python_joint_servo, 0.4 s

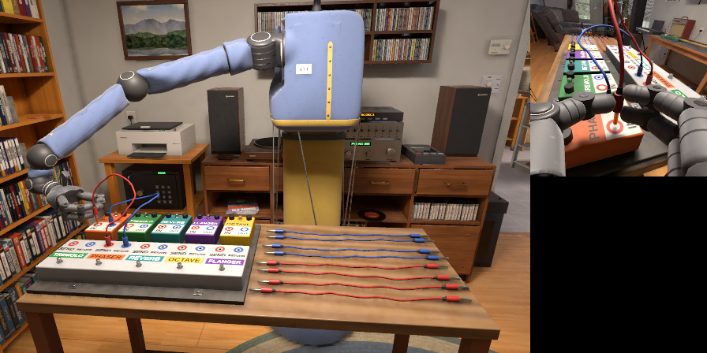R joints 60 67 -94 47 -45 89 101, 690 -707 109, 28 94 -22, 96 -27 5, 6, tips 0 -15 159, 15 14 159, -15 13 161. Torso joints 814. Base. Camera 1541 -42 537, -94 -13 -33, -13 99 -1
arm.servo_j([1.045, 1.173, -1.638, 0.824, -0.786, 1.551, 1.759])
arm.gripper.move(0.006)
arm.move_thumb(0.000, -0.015, 0.159)
arm.move_index(0.015, 0.014, 0.159)
arm.move_middle(-0.015, 0.013, 0.161)
torso.move(0.814)
base.move(0.000, 0.000, 0.000)

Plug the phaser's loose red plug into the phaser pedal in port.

arm.servo_j([1.026, 1.153, -1.639, 0.792, -0.771, 1.568, 1.756])
arm.gripper.move(0.000)
arm.move_thumb(0.000, -0.005, 0.153)
arm.move_index(0.015, 0.009, 0.156)
arm.move_middle(-0.015, -0.001, 0.153)
